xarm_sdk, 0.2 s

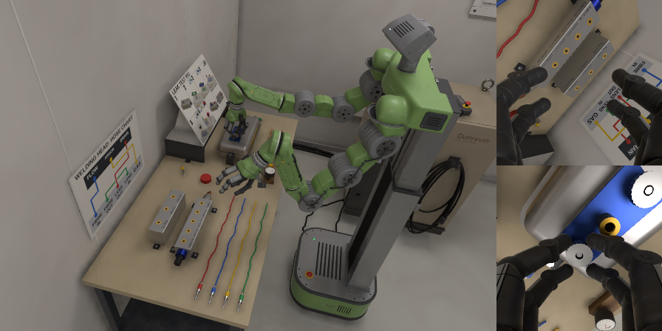R 659 -82 134, 0 0 -100, -71 -70 0, 14, tips 18 -15 147, 18 15 147, -18 15 147, -18 -15 147. L 561 395 251, 60 24 -76, 51 62 60, 64, tips 18 40 147, 18 -40 147, -18 -39 146, -18 39 146. Base. Camera 345 1250 1136, 13 -74 -66, -97 -23 7
right.set_servo_cartesian([658.7, -81.7, 133.7, 179.8, -0.1, -45.4])
right.set_gripper_position(95)
right.move_thumb(18.0, -15.0, 146.9)
right.move_index(18.4, 15.1, 146.7)
right.move_middle(-18.4, 15.1, 146.6)
right.move_ring(-18.4, -14.8, 146.6)
left.set_servo_cartesian([561.1, 395.3, 250.7, 142.1, 14.4, 129.9])
left.set_gripper_position(432)
left.move_thumb(18.4, 40.2, 146.5)
left.move_index(18.4, -39.9, 146.6)
left.move_middle(-18.4, -39.3, 146.2)
left.move_ring(-18.4, 39.5, 146.2)
base.move(0.0, 0.0, 0.0)

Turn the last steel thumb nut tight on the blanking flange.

right.set_servo_cartesian([659.4, -82.3, 133.7, 179.7, -0.2, -15.7])
right.set_gripper_position(97)
right.move_index(18.4, 16.2, 147.2)
right.move_middle(-18.4, 15.3, 146.8)
right.move_ring(-18.4, -15.4, 146.7)
left.set_servo_cartesian([561.2, 395.5, 250.5, 142.1, 14.4, 129.9])
left.set_gripper_position(433)
left.move_thumb(18.4, 40.3, 146.5)
left.move_index(18.4, -40.2, 146.6)
left.move_middle(-18.4, -38.9, 146.3)
left.move_ring(-18.4, 39.8, 146.2)
base.move(0.0, 0.1, 0.0)
